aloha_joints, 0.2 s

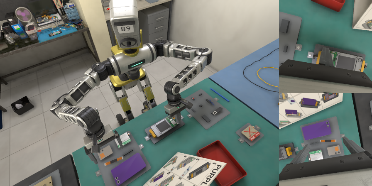R joints 84 60 -56 94 -101 101 27, 506 -348 134, 35 2 -94, 4 -100 0, 110. L joints 103 21 -97 98 -103 82 82, 502 42 50, 42 2 -91, 5 -100 0, 0. Torso joints 241. Base. Camera 766 -285 763, -59 25 -76, 47 88 -7
[1.797, 0.372, -1.698, 1.719, -1.795, 1.425, 1.428, 0.00, 1.471, 1.052, -0.980, 1.649, -1.765, 1.763, 0.476, 1.00, 0.241, 0.000, 0.000, 0.000]

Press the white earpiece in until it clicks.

[1.781, 0.368, -1.708, 1.712, -1.801, 1.414, 1.427, 0.00, 1.472, 1.048, -0.981, 1.642, -1.766, 1.764, 0.473, 1.00, 0.241, 0.000, 0.000, 0.000]
